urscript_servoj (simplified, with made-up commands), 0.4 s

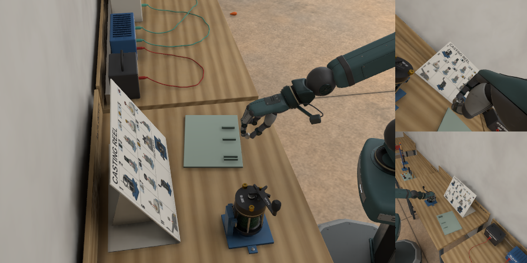R joints -18 -12 129 5 -1, 511 166 200, 35 11 -93, 88 30 36, 3, tips 15 33 124, 16 59 125, 7 44 65. Torso joints 476. Base. Camera 457 1038 969, 17 -73 -66, -97 -22 0
servoj([-0.3217, -0.2083, 2.2432, 0.0906, -0.0097])
rq_move(247)
set_thumb([0.015, 0.033, 0.124])
set_index([0.016, 0.059, 0.125])
set_middle([0.007, 0.044, 0.065])
set_torso([0.476])
set_base([0.000, 0.000, 0.0000])

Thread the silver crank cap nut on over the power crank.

servoj([-0.5252, -0.1525, 2.0683, 0.3213, -0.0023])
rq_move(255)
set_thumb([0.016, 0.039, 0.122])
set_index([0.017, 0.054, 0.123])
set_middle([0.007, 0.044, 0.066])
set_base([0.000, 0.000, -0.0001])
